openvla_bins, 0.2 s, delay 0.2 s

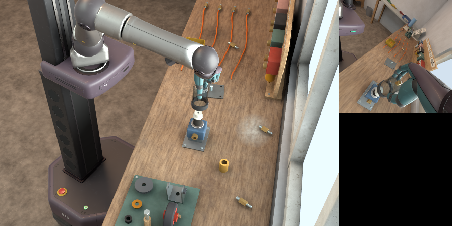R 103 -76 1420, -1 71 70, 22 -68 70, 44, tips 15 17 124, 24 76 125, 6 75 125, -10 43 56, -22 42 51. Base. Camera 1179, 1 -70 -71

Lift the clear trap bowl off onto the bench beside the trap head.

144 123 134 129 182 181 77 128 128 128 128 128 128 128 128 128 128 128 128 128 128 128 128 128 128
